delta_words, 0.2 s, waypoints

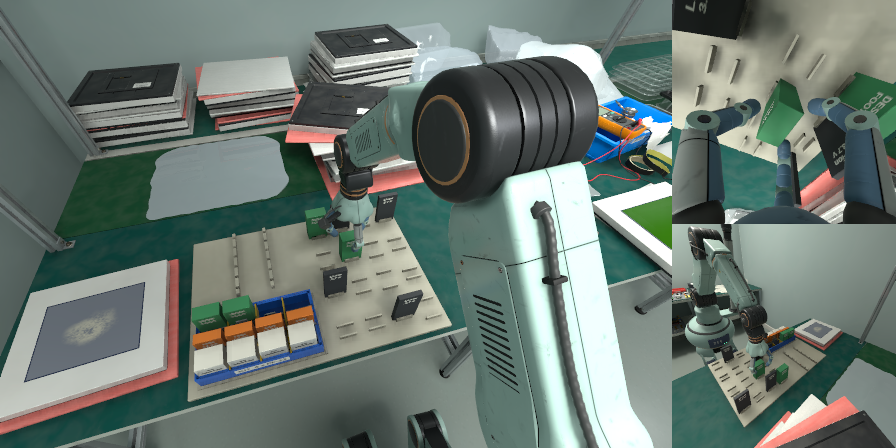R 36 598 481, -1 100 0, -27 0 96, 62, tips 0 -39 147, 34 19 147, -34 20 147. Base. Camera 1437, 0 75 66, 100 0 0

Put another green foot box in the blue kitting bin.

R right 0 close 10t500505500i495497500m504497500 B500500500
